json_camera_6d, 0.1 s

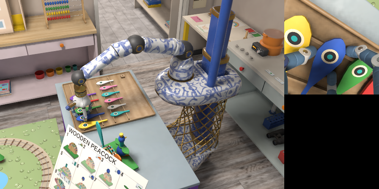R -314 115 1645, -3 78 62, -38 -58 72, 53, tips 0 -36 147, 30 17 147, -28 17 146. Base. Camera 1140, 2 -78 -62
{"arm": {"position": [-0.314, 0.115, 1.645], "rotation": [-0.926, 0.212, -0.311, -0.375, -0.584, 0.720], "gripper": 0.053, "thumb": [0.000, -0.036, 0.147], "index": [0.030, 0.017, 0.147], "middle": [-0.028, 0.017, 0.146]}, "base": [0.000, 0.000, 0.000]}

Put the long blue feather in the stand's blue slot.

{"arm": {"position": [-0.314, 0.110, 1.640], "rotation": [-0.926, 0.212, -0.311, -0.375, -0.584, 0.720], "gripper": 0.034, "thumb": [0.000, -0.028, 0.145], "index": [0.021, 0.013, 0.144], "middle": [-0.023, 0.013, 0.144]}, "base": [0.000, 0.000, 0.000]}
